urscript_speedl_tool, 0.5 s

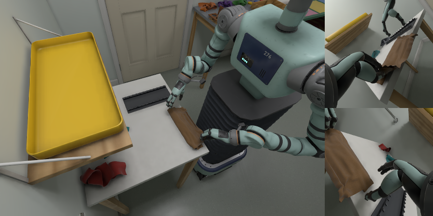R 84 645 514, -7 99 -13, -69 -14 -71, 70, tips 12 -2 104, 18 81 105, 3 80 105. L 214 677 331, -44 89 10, 87 45 -18, 0, tips 13 -35 102, 18 -47 104, 3 -49 103. Base. Camera 709, 2 80 59, 100 -3 0

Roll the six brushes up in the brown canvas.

speedl(in_tool([0.000, 0.000, 0.001, 0.00, 0.00, 0.00]), a=5) # right
rq_move(36) # right
set_thumb([0.000, 0.000, 0.000]) # right
set_index([0.000, 0.000, 0.000]) # right
set_middle([0.000, 0.000, 0.000]) # right
speedl(in_tool([0.000, 0.026, 0.008, 0.29, 0.00, 0.00]), a=5) # left
rq_move(255) # left
set_thumb([0.000, 0.000, 0.000]) # left
set_index([0.000, 0.000, 0.000]) # left
set_middle([0.000, 0.000, 0.000]) # left
set_base([0.000, 0.000, 0.000])
